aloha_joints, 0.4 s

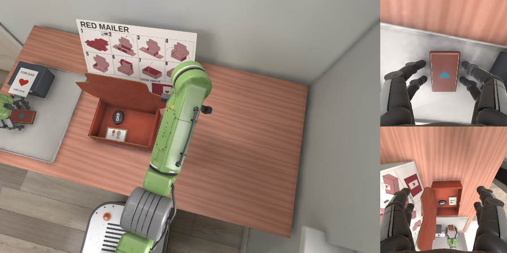R joints 10 1 86 26 131 152 -65, 547 -226 233, 2 22 -97, -100 5 -1, 126, tips 18 -75 147, 18 74 147, -18 74 147, -18 -74 147. L joints 26 10 34 54 140 119 -63, 516 412 19, 2 0 -100, 100 6 2, 69, tips 19 42 146, 18 -43 146, -18 -43 146, -18 43 147. Torso joints 722. Base. Camera 289 -316 981, 29 4 -96, 15 -99 1
[0.461, 0.178, 0.590, 0.936, 2.443, 2.078, -1.105, 0.55, 0.019, 0.042, 0.146, 0.018, -0.043, 0.146, -0.018, -0.043, 0.146, -0.018, 0.043, 0.147, 0.182, 0.025, 1.501, 0.461, 2.287, 2.647, -1.137, 1.00, 0.018, -0.075, 0.147, 0.018, 0.074, 0.147, -0.018, 0.074, 0.147, -0.018, -0.074, 0.147, 0.722, 0.000, 0.000, 0.000]

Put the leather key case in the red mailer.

[0.462, 0.176, 0.587, 0.938, 2.448, 2.073, -1.102, 0.35, 0.019, 0.034, 0.146, 0.018, -0.036, 0.146, -0.018, -0.036, 0.146, -0.018, 0.034, 0.147, 0.182, 0.027, 1.500, 0.460, 2.287, 2.647, -1.136, 1.00, 0.018, -0.075, 0.147, 0.018, 0.074, 0.147, -0.018, 0.074, 0.147, -0.018, -0.074, 0.147, 0.722, 0.000, 0.000, 0.000]
